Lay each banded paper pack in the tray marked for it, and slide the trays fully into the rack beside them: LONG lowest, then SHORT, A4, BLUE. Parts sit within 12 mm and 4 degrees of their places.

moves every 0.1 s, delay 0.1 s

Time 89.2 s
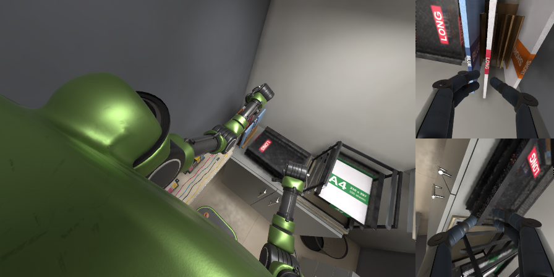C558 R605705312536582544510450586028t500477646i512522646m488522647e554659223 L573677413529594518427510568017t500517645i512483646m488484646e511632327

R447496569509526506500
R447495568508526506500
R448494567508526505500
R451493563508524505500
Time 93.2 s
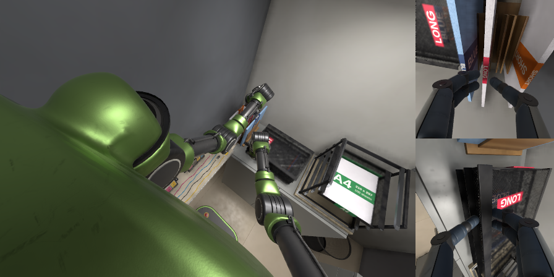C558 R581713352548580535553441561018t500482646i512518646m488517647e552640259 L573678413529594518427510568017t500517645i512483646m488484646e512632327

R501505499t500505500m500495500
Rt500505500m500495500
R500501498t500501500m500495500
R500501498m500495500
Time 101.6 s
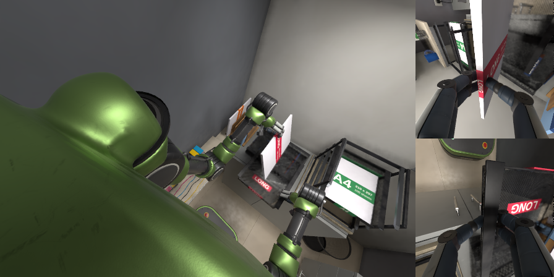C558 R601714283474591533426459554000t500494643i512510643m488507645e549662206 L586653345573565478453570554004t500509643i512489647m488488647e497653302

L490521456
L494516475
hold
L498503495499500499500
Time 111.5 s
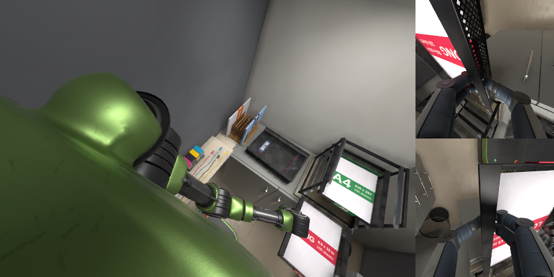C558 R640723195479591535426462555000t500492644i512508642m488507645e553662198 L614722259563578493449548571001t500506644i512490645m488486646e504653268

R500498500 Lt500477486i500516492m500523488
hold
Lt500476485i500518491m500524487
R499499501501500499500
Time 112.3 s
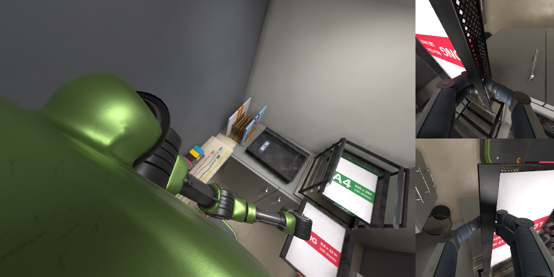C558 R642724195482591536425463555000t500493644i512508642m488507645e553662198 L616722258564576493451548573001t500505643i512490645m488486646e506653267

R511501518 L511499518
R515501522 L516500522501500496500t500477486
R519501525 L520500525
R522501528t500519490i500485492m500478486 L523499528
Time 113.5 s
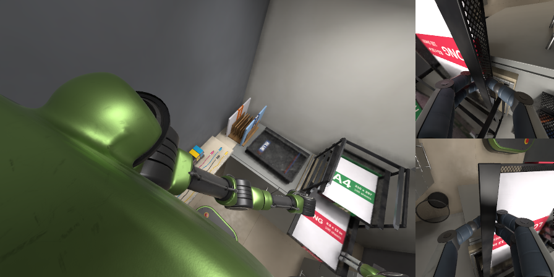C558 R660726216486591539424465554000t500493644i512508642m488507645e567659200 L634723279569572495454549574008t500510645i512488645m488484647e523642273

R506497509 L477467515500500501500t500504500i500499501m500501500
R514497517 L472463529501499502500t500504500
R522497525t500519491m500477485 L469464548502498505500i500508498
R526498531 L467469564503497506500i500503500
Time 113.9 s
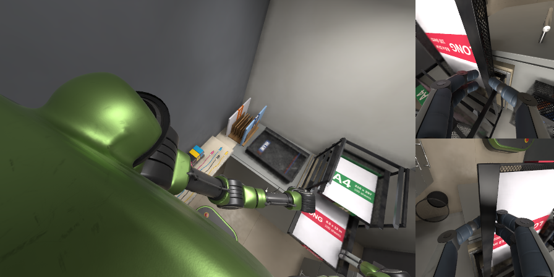C558 R663726220486591539424465554000t500493644i512508642m488507645e572658202 L629714284569573496453548574015t500516644i512484646m488483647e512650276

R528497534 L467471575503497508500t500501501i500500501
R528498535 L467472580503496508500
R527497534 L467472581503496508500t500501501i500498500
R527498534t500515493i500489494m500482489 L466472582504496508500i500499500
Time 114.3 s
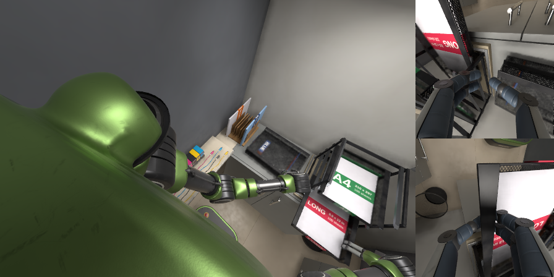C558 R671726228486591539424465554000t500493644i512508642m488507645e580655204 L621706304563577500448543574015t500517645i512485647m488484646e508652281

R524498531t500505498i500496498m500493497 L466472581504496508500
R521498526t500499500i500501500m500501500 L467472582504496508500
R514498517t500498500i500502500m500502500 L467472582504496508500
R508496509t500496500i500503500m500503500 L467472582504496509500
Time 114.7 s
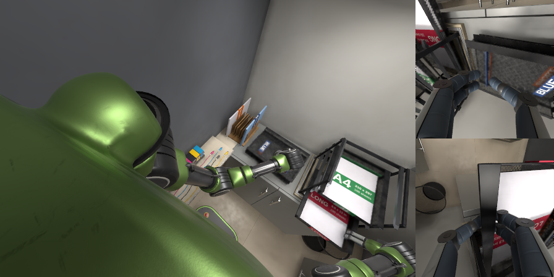C558 R680726239486591539424465554001t500492644i512510642m488509646e592648209 L610697332556583506441535573016t500517645i512484646m488484646e507652291

R504495503t500496500i500504500m500503499 L467472582504496508500t500501500
R501493500t500486501i500515503m500513500 L467472581504496508500
R500493498500500499500 L467472581504496508500
R499493498i500510503m500510501 L467472581504496509500
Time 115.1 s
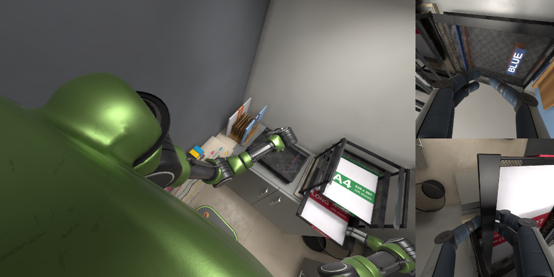C558 R682725240486591539424465554010t500486644i512515643m488513645e593648209 L601689354549587510436527572017t500518645i512484646m488484646e508649298

Ri500502502 L467471581504496509500
L467472581503496509500
L467472580503496508500
L469473577504496507500
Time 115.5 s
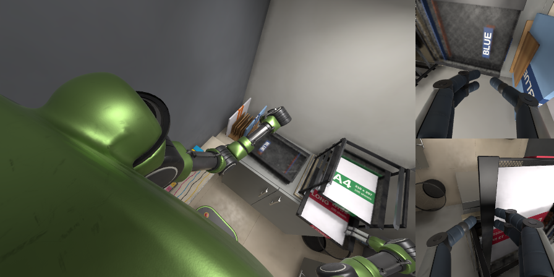C558 R682723239487591539423466554030t500476645i512524646m488522646e593648209 L591681380540590515431519570017t500518645i512484646m488484646e512643309

L472477566503497506500
L478482551503497505500
L485488531
L492493516
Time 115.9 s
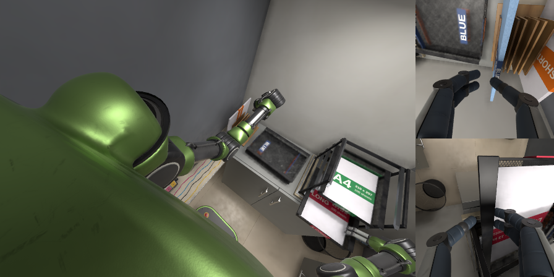C558 R682723239487591539423466554029t500476645i512523646m488522646e592648209 L582673403532593520427511568017t500518645i512484646m488484646e514634322

L496497505
hold
hold
hold
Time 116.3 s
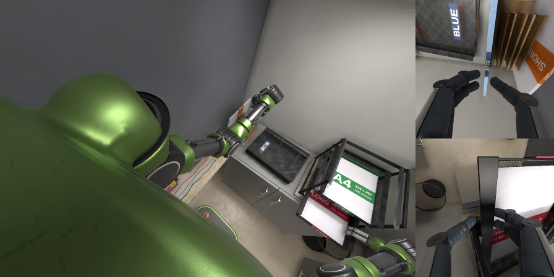C558 R682723239487591539423466554029t500476645i512523646m488522646e592648209 L581672406531593521427510567017t500518645i512484646m488484646e514633323

hold
R498498501 L498500500
hold
hold
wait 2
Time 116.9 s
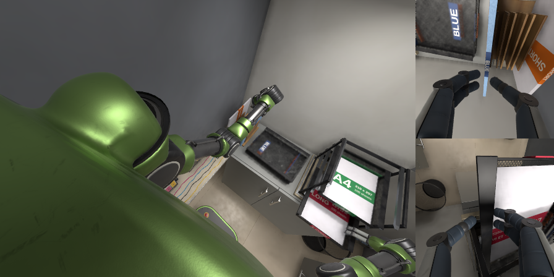C558 R682723239487591539423466554029t500476645i512523646m488522646e592648209 L581673406531593521427510567017t500518645i512484646m488484646e514633323

R499486497
R497475492
R487474479
R472482466500501500500
R458495453500501499500
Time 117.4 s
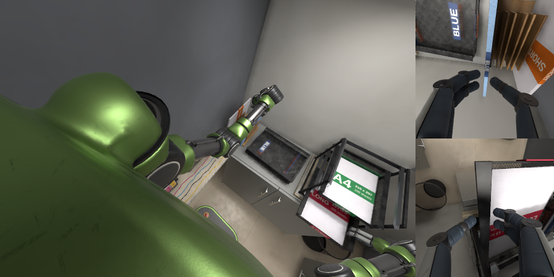C558 R681718237487591539423466554029t500476645i512523646m488522646e590650208 L581673406531593521427510567017t500518645i512484646m488484646e514633323

R449503448
R445512453499501497500
R446519464497502495500
R454526487494502493500
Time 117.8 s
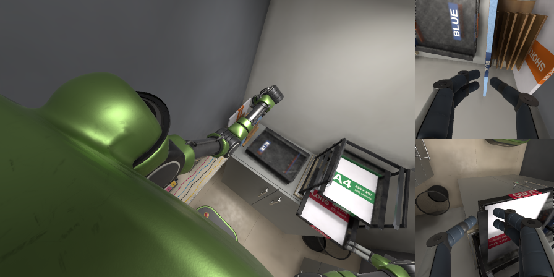C558 R668718223489591539423467555029t500476645i512523646m488522646e574658202 L581673406531593521427510567017t500518645i512484646m488484646e514633323

R465528508493503491500
R482522521494502492500
R498514525
R513507528499501496500
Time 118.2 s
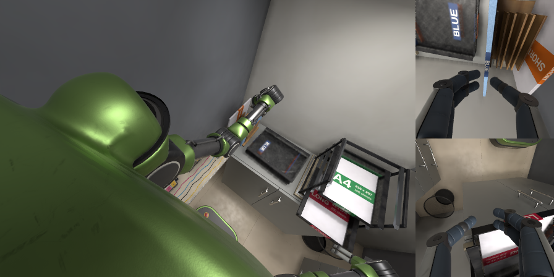C558 R656726222498594534423477559029t500476645i512523646m488522646e559662201 L581673406531593521427510567017t500518645i512484646m488484646e515633324

R523503532502501497500
R530501537504500496500
R534500541505500496500
R535499542505500495500m500502501
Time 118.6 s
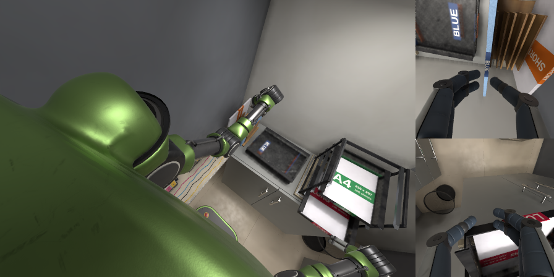C558 R663728233502594534422480559029t500476645i512523646m488522646e566660204 L581673406531593521427510567017t500518645i512484646m488484646e515633324

R533499540504500496500
R527499533503500497500
R521498526502500498500m500502501
R515498519
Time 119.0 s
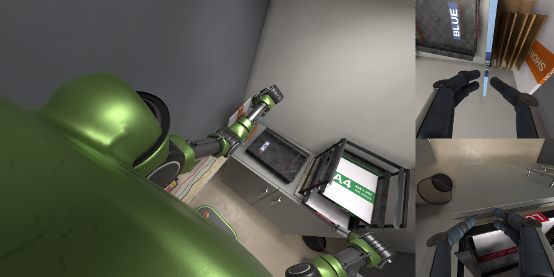C558 R673728244505592538421480559029t500476645i512523646m488523646e575657208 L581673406531593521427510567017t500518645i512484646m488484646e514633323

R512498515
hold
R504499506
hold
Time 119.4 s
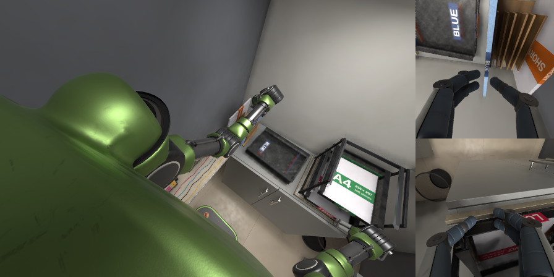C558 R677728248506592539421480558030t500476645i512523646m488523647e579655210 L581673406531593521427510567017t500518645i512484646m488484646e514633323

hold
hold
R492495492
R483492484501501500500m500499500
R470490482501504500500t500503499i500497499m500496499
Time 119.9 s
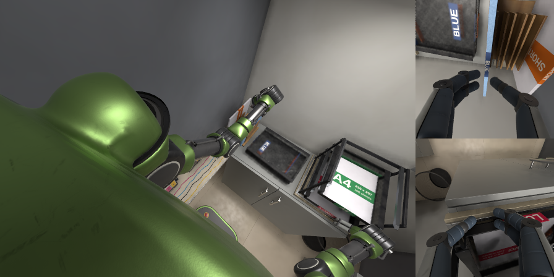C558 R677728249506592539421480558030t500476645i512523646m488524647e579655210 L581673406531593521427510567017t500518645i512484646m488484646e515633324

R459489489502508501500t500508498i500494499m500493498
R449489510504513502500t500499500i500501500m500499499
R442490531506519503500t500498501i500501501m500501500
R439491548507523504500m500503501
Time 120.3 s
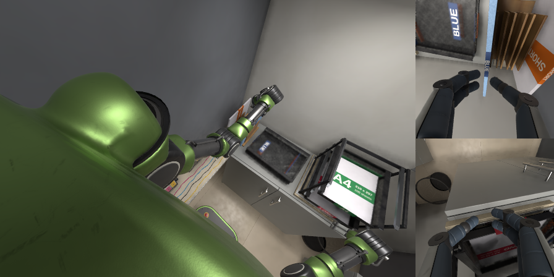C558 R666725245508591540425479563021t500481644i512520646m488519646e567659206 L581673406531593521427510567017t500518645i512484646m488484646e514633323

R438491556507525505500
R439491559508526505500
R439490560508526505500
R439490561508526505500
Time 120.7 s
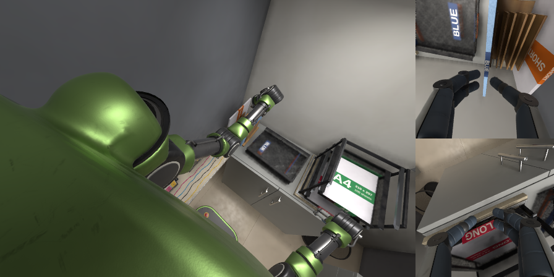C558 R648722261515589544444471578028t500477645i512522647m488522647e556662206 L581673406531593521427510567017t500518645i512484646m488484646e515633323

R440490562508526505500
R440490563508526506500
R441490565509526506500
R443490566509526506500
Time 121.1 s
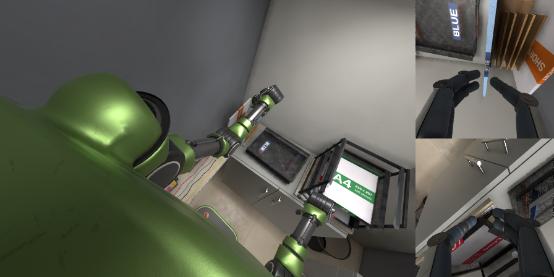C558 R628719283524585546473460588028t500477645i512522647m488522647e552662209 L581673406531593521427510567017t500518645i512484646m488484646e515633323

R444489566508526506500
R444489567508526506500
R444488568508526506500
R445488568508526505500
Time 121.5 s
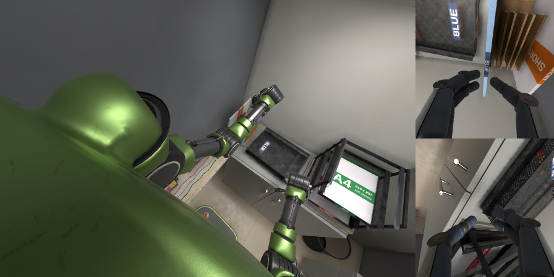C558 R613716301532583545497453588028t500477645i512522647m488522647e553661216 L581673406531593521427510567017t500518645i512484646m488484646e515633323

R446488569508526505500
R447488569508526505500
R447487569509526506500
R448487567509525506500
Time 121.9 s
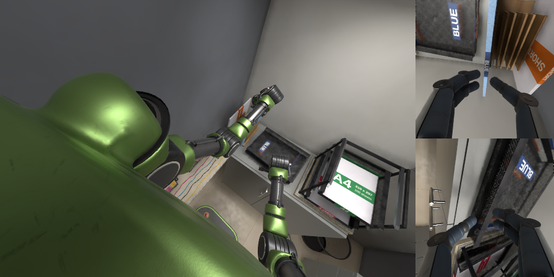C558 R597713323540581542524447581028t500477645i512522647m488522647e553656231 L581673406531593521427510567017t500518645i512484646m488484646e515633323

R451487564508524505500
R459489553507520504500
R468491541505516504500
R480494524
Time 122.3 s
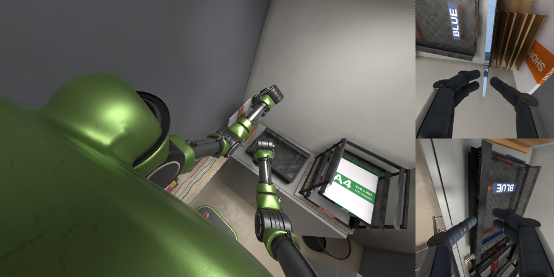C558 R582709343547580537546442567028t500477645i512522647m488522647e551648249 L581673406531593521427510567017t500518645i512484646m488484646e515633323

R490496512502505502500
hold
hold
hold
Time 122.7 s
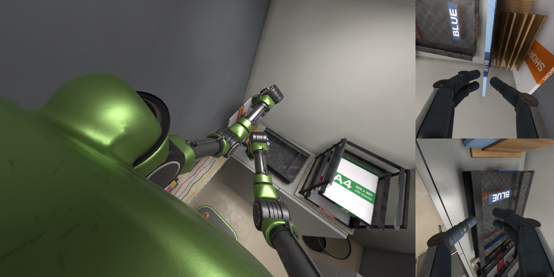C558 R577708350548580535553442561028t500477645i512522647m488522647e550643255 L581673406531593521427510567017t500518645i512484646m488484646e515633322

hold
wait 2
R501499498
R501499497
hold
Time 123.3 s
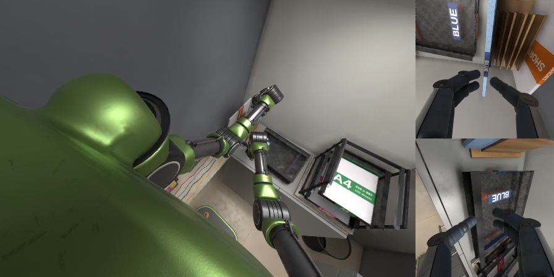C558 R577708350548580535553441561028t500477645i512522647m488522647e550643255 L581673406531593521427510567017t500518645i512484646m488484646e515633323

R501500497
hold
hold
R500499499
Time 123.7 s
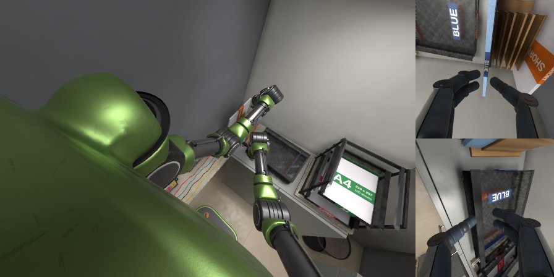C558 R577708349548580535553441561028t500477645i512522647m488522647e550643255 L581673406531593521427510567017t500518645i512484646m488484646e515633323

hold
R500501499 L500501498
R500507499e501507502 L500506498e502506502
R500513498e501514502 L500513498e502512502
R500516498e501518502 L499516499e502516502
R500511498e501513502 L500511499e502511502
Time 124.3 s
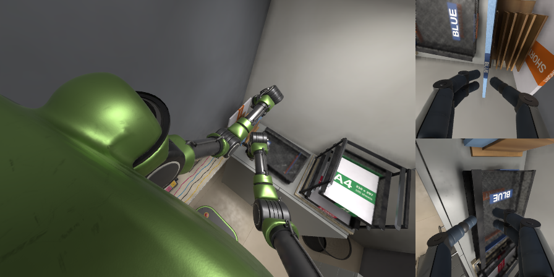C558 R578709350548580535553441561028t500477645i512522647m488522647e550643255 L581673406531593521427510567017t500518645i512484646m488484646e515633323

R500506499
hold
hold
hold
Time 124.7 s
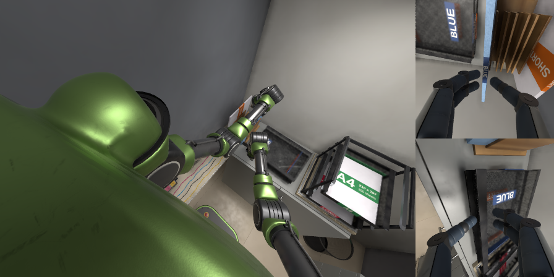C558 R577708349548580535553442561028t500477645i512522647m488522647e550643255 L581672406531593521427510567017t500518645i512484646m488484646e515633323

hold
hold
R503507501
R507515503
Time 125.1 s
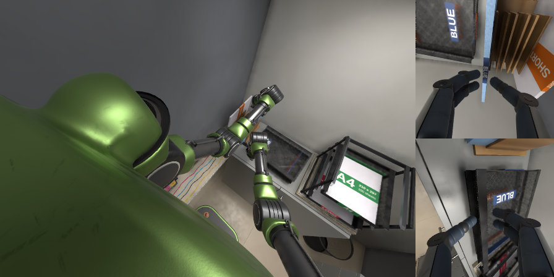C558 R578708350548580535553441561028t500477645i512522647m488522647e550643255 L581673406531593521427510567017t500518645i512484646m488484646e515633323

R509521504
R509523504t500504500i500495500m500496500
R508521505t500505500i500494500m500495500
R507519504m500495500
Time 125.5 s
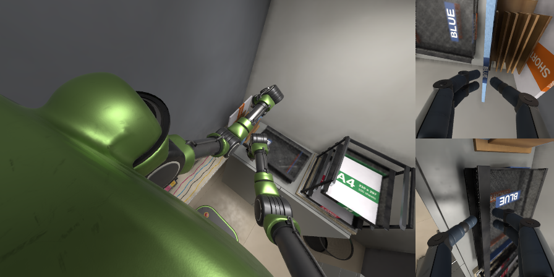C558 R580716351548580535553441561023t500479645i512520647m488520647e552640259 L581673406531593521427510567017t500518645i512484646m488484646e515633323

R505514502t500505500i500499500m500495500
R503509500t500505500m500501500
R501505499t500505500m500501500
Rt500505500m500502500
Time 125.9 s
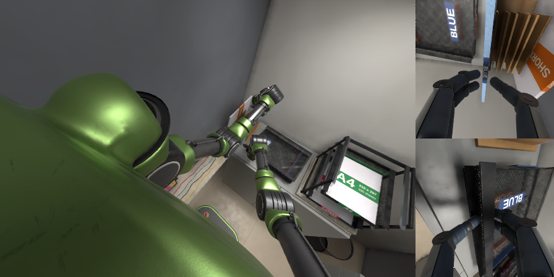C558 R582719352548580535553441561016t500484645i512518647m488517647e552638261 L581673406531593521427510567017t500518645i512484646m488484646e515633323

R500501498t500505500
Rt500505498i500494498m500495499
R500500499t500503498
Rt500504498i500493498m500494498
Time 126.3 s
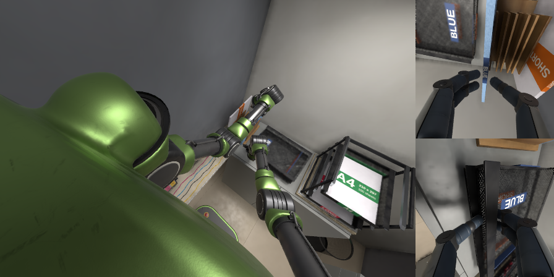C558 R582720352548580535554441561010t500489645i512516646m488516646e553637262 L581673406531593521427510567017t500518645i512484646m488484646e515633323

Rm500496499
R500498496500498500500t500503499
R499498485500494500500t500504498i500497499m500497499
R499498470500488500500t500505498i500496499m500496499
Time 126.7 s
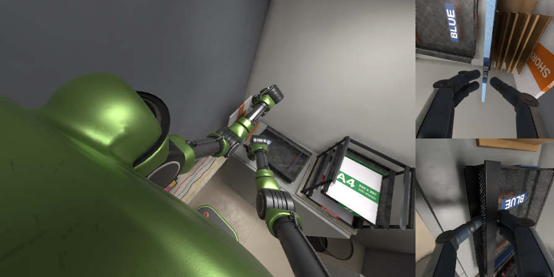C558 R582720352547581536552442562005t500491644i512513645m488513646e552638260 L581673406531593521427510567017t500518645i512484646m488484646e515633323

R498498454500480500500t500506498m500495499
R498498442500474500500t500506498i500495499
R498497438499470500500t500507497i500494498m500495498
R499497439498469501500t500508497i500492498m500494498
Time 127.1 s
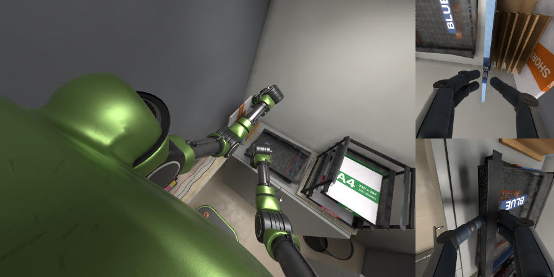C558 R581720339539581544539442572004t500492644i512513646m488512646e551649246 L581672405531593521427510567017t500518645i512484646m488484646e515633323

R501497444496468501500t500509496i500492497m500494498
R502498449496468501500i500491497m500494498
R503499453495468500500t500510495i500490496
R504499455495468500500t500511495i500489496m500495498
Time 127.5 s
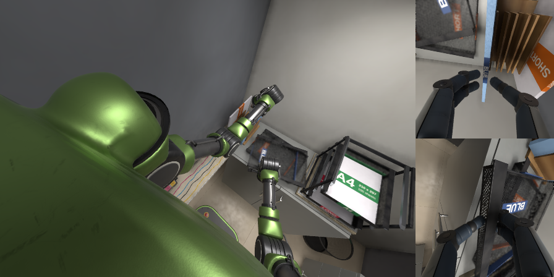C558 R581720321518584552510446583002t500492644i512513646m488509645e550659223 L581672406531593521427510567017t500518645i512484646m488484646e515633323

R505499456495467500500t500512494i500488495m500495498
R507499458495467499500
R508499460495467499500t500513494i500486494m500494498
R510499462495468498500
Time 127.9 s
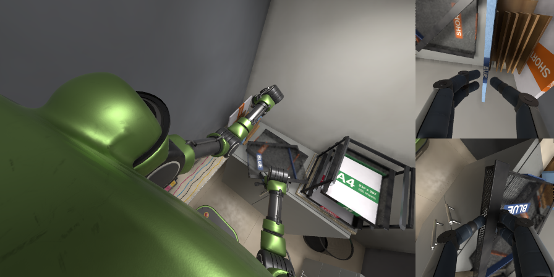C558 R582720310502586551484450585000t500493643i512512646m488509645e549661215 L581672406531593521427510567017t500518645i512484646m488484646e515633323

R511499464495468498500t500513494i500485494m500493498
R513499465495468497500t500514493i500484493m500493497
R515499467495468497500 L499499499
R519499467495467497500t500515492i500482492m500492496
